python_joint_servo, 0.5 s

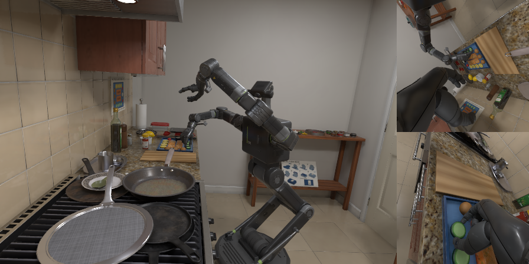R joints 35 96 -32 120 103 -50 -16, 390 -358 932, 0 0 -100, 78 62 0, 21, tips 15 21 124, 15 69 126, 7 45 63, -10 43 56, -22 42 51. L joints 125 20 -74 55 133 -83 -133, 547 1 1325, 66 -63 -40, 74 46 49, 66, tips 15 -6 124, 24 -88 125, 6 -87 126, -10 -40 66, -22 -39 60. Torso joints 243. Base. Camera 959 1204 1417, -37 -90 -22, -93 37 6
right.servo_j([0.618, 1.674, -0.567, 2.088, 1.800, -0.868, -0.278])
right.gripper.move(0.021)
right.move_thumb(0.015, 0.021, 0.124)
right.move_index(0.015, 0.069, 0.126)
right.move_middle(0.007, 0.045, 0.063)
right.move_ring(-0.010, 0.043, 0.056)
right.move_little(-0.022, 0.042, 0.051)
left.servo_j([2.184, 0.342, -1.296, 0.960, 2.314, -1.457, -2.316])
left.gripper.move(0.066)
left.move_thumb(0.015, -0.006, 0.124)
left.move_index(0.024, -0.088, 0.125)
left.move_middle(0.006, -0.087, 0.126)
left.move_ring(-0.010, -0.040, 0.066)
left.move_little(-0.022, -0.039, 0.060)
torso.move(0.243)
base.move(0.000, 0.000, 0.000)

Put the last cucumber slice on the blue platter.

right.servo_j([0.643, 1.667, -0.522, 2.085, 1.812, -0.938, -0.259])
right.gripper.move(0.026)
right.move_thumb(0.015, 0.017, 0.124)
right.move_index(0.015, 0.072, 0.126)
right.move_middle(0.007, 0.045, 0.062)
right.move_ring(-0.010, 0.044, 0.056)
right.move_little(-0.022, 0.041, 0.051)
left.gripper.move(0.067)
left.move_middle(0.006, -0.088, 0.126)
left.move_little(-0.021, -0.039, 0.060)
